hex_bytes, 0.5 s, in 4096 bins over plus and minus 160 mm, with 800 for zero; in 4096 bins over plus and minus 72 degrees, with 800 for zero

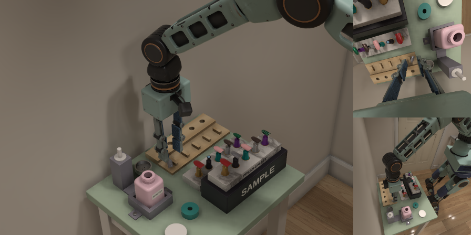R -50 921 1022, 1 100 -1, -70 0 -71, 34. Base. Camera 990, -2 63 78, 100 4 0

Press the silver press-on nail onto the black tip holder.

7DD8238CA800800800C0D800800800
